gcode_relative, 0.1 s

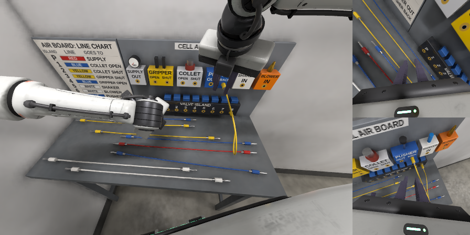R 435 -233 270, 38 -30 -88, -69 -72 -6, 24. L 508 -6 93, 64 -2 -77, 55 -69 47, 24. Base. Head -13 47. Camera 147 -18 485, 66 -16 -73, -23 -97 0

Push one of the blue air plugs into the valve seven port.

T1 G91 G1 X-3.2 Y2.0 Z0.4 A0.3 B-0.4 C-1.5 S24.1
T2 G91 G1 X0.2 Y14.8 Z0.0 A2.3 B0.9 C3.5 S24.5
